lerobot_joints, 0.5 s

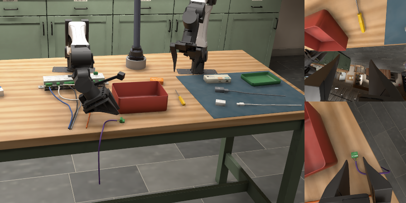R joints 6 60 41 72 59 103, 578 -120 53, 5 53 -85, 100 -8 0, 38. L joints 23 -9 116 31 91 2, 393 159 138, 62 -24 -75, 36 93 0, 75. Camera 1971 -198 762, -89 13 -43, 12 99 6
{"right_j1.pos": 5.9, "right_j2.pos": 60.3, "right_j3.pos": 40.9, "right_j4.pos": 72.1, "right_j5.pos": 58.5, "right_j6.pos": 102.7, "right_grip.pos": 51, "left_j1.pos": 23.4, "left_j2.pos": -8.7, "left_j3.pos": 116.2, "left_j4.pos": 30.8, "left_j5.pos": 91.3, "left_j6.pos": 1.7, "left_grip.pos": 100}

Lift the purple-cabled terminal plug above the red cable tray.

{"right_j1.pos": 6.7, "right_j2.pos": 58.9, "right_j3.pos": 47.7, "right_j4.pos": 66.1, "right_j5.pos": 58.6, "right_j6.pos": 104.5, "right_grip.pos": 50, "left_j1.pos": 23.4, "left_j2.pos": -8.7, "left_j3.pos": 116.2, "left_j4.pos": 30.8, "left_j5.pos": 91.3, "left_j6.pos": 1.7, "left_grip.pos": 100}
